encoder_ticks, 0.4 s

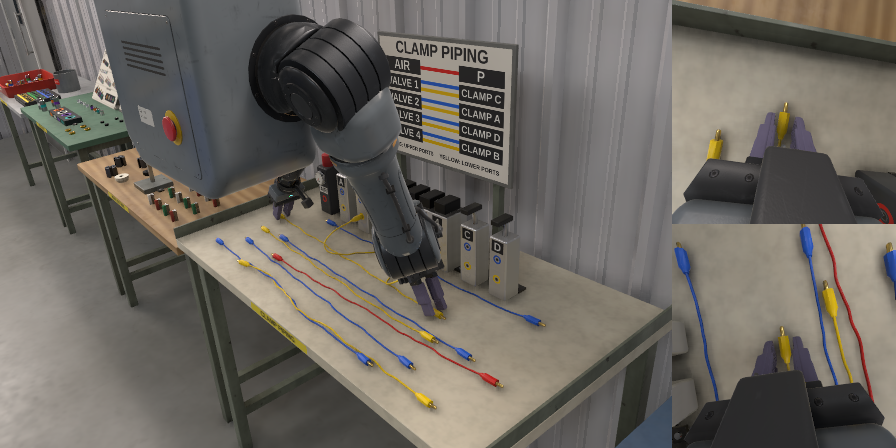R joints 23 -5 -52 57 -15 -100 157, 407 -41 19, -4 -50 -87, -100 8 0, 25. L joints 32 47 -50 46 -41 -45 146, 457 636 19, 3 50 -87, 100 -7 0, 25. Torso joints 628. Base. Camera -384 -806 774, 53 73 -44, 78 -62 -9
2313,1993,1452,2700,1882,910,3832,25,2414,2585,1479,2568,1576,1535,3713,25,628,0,0,2048

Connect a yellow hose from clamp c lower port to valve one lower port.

2313,1993,1452,2699,1882,910,3832,0,2414,2585,1479,2566,1576,1535,3713,0,628,0,0,2048
